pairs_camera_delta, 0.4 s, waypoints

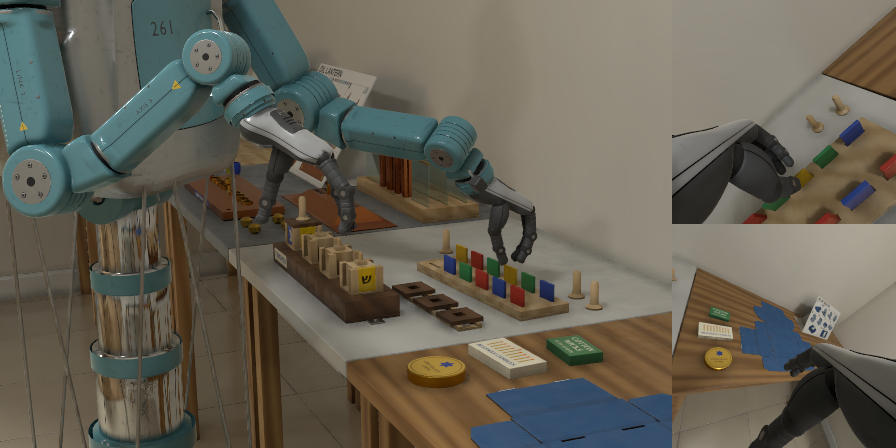R -38 -7 1370, 3 97 23, 89 8 -44, 96, tips 15 -12 123, 21 106 124, 4 106 125. L 290 52 1849, 3 97 24, -91 13 -39, 15, tips 15 -32 125, 21 -62 125, 4 -62 125. Base. Camera 553, -3 -97 -23

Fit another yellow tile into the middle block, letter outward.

R: position x=+0 y=+0 z=+0 | L: position x=+0 y=+17 z=+3 rotation rx=+0.0 ry=+0.1 rz=+0.0 grip=-13 thumb thumb_x=+0 thumb_y=-8 thumb_z=+0 index index_x=+0 index_y=+6 index_z=+0 middle middle_x=+0 middle_y=+7 middle_z=+0 | base forward=+0 left=+0 turn_left=+0.0
